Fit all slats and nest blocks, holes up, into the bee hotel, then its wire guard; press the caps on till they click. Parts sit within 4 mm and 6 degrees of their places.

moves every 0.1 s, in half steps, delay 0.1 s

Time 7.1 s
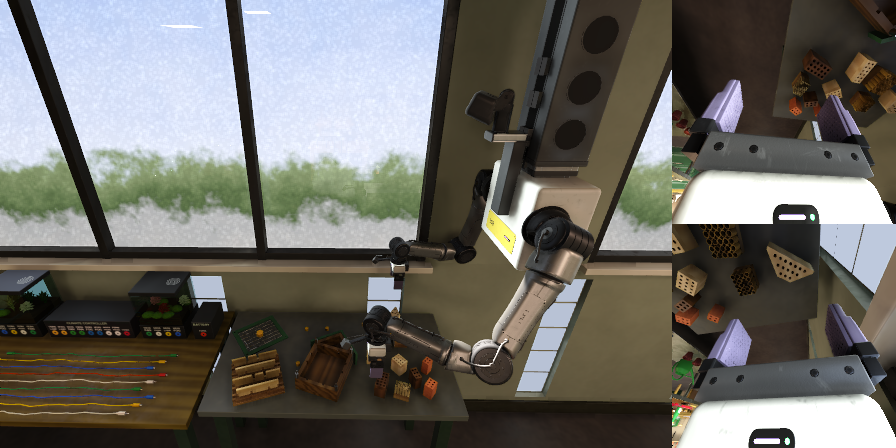C527 R564729564500600500500500600094e641698585 L529726447500600500500500600094e603683412

hold
R498500499
R495496497499500502500
R487488491498498503500
R480480483497496505500
R473474476494492508500e477498498
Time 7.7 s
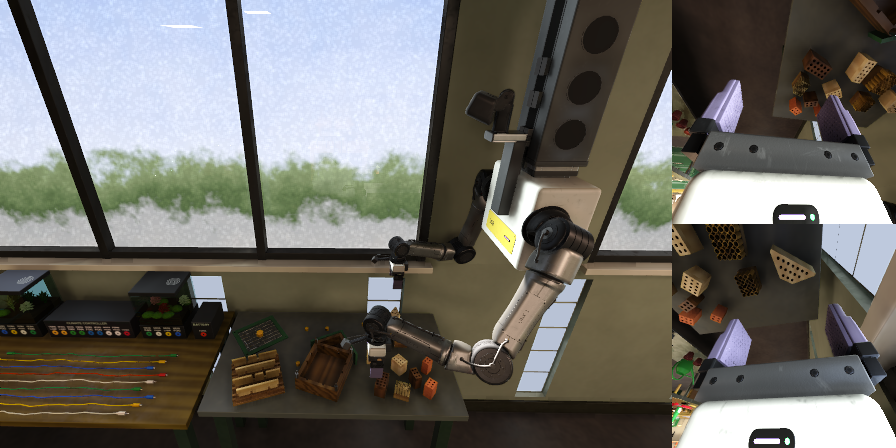C527 R562727563499600499499501600094e640698585 L529726447500600500500500600094e603683412

R468466470495492511500e472496502
R460456466492490514500e464496499
R454448457491488516500e457494494
R452440451490486517500e450492494
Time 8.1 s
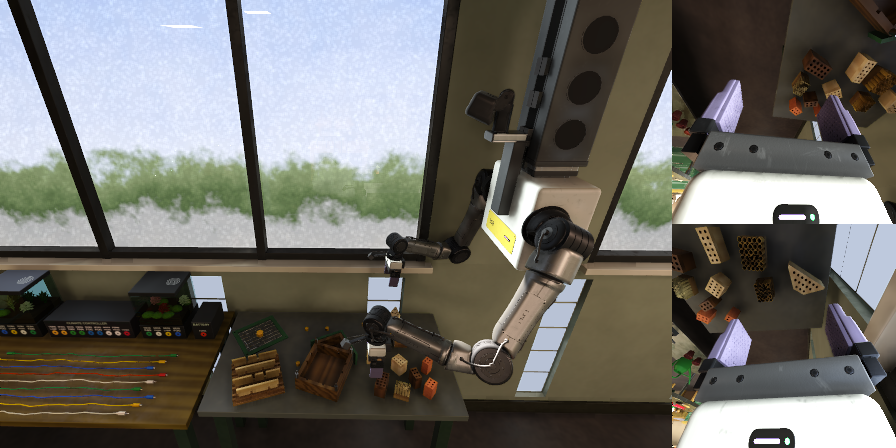C527 R555719556490599493492506600094e634698584 L529726447500600500500500600094e603683412

R449430444489484519500e443490494
R447420440488480521500e437486492
R449410434489478522500e433482491
R454400430490476525500e430478492
